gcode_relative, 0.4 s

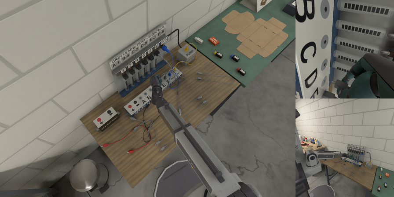R 802 -157 871, 25 -82 -51, 96 29 0, 0, tips 17 44 121, 16 68 123, 7 33 70, -8 28 64, -17 31 57. Base. Camera 269 228 1949, 38 -20 -90, -50 -87 -2

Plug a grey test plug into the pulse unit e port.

G91 G1 X-5.4 Y-1.6 Z-2.5 A-0.1 B-1.6 C0.0 S0.0
